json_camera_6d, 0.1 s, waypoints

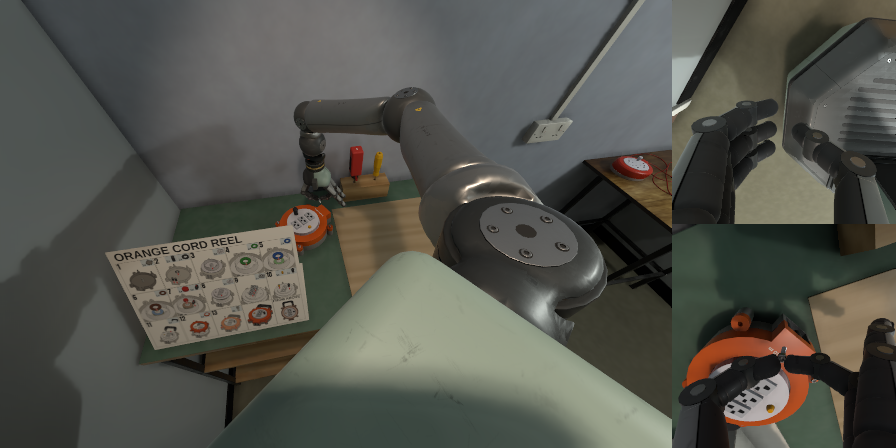R -59 -89 885, 4 63 78, 100 2 -6, 2, tips 0 -12 130, 23 84 143, 0 8 130, -23 88 141. L -248 864 723, 0 61 79, 69 -57 44, 13, tips 0 17 145, 23 -15 147, 0 -15 147, -23 -15 147. Base. Head -46 52. Camera 1538, 0 -62 -79
{"right": {"position": [-0.059, -0.089, 0.885], "rotation": [0.054, -0.780, 0.623, 0.998, 0.018, -0.063], "gripper": 0.002, "thumb": [0.000, -0.012, 0.130], "index": [0.023, 0.084, 0.143], "middle": [0.000, 0.008, 0.130], "ring": [-0.023, 0.088, 0.141]}, "left": {"position": [-0.248, 0.864, 0.723], "rotation": [-0.722, -0.548, 0.423, 0.692, -0.571, 0.442], "gripper": 0.013, "thumb": [0.000, 0.017, 0.145], "index": [0.023, -0.015, 0.147], "middle": [0.000, -0.015, 0.147], "ring": [-0.023, -0.015, 0.147]}, "base": [0.000, 0.000, 0.000], "head": [-0.798, 0.902]}

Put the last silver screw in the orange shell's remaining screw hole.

{"right": {"position": [-0.098, -0.097, 0.897], "rotation": [-0.007, -0.786, 0.618, 0.999, -0.030, -0.026], "gripper": 0.000, "thumb": [0.000, -0.007, 0.127], "index": [0.023, 0.089, 0.140], "middle": [0.000, 0.000, 0.126], "ring": [-0.023, 0.087, 0.141]}, "left": {"position": [-0.248, 0.865, 0.723], "rotation": [-0.717, -0.548, 0.432, 0.697, -0.562, 0.444], "gripper": 0.014, "thumb": [0.000, 0.017, 0.145], "index": [0.023, -0.015, 0.147], "middle": [0.000, -0.015, 0.147], "ring": [-0.023, -0.015, 0.147]}, "base": [0.000, 0.000, 0.000], "head": [-0.786, 0.902]}
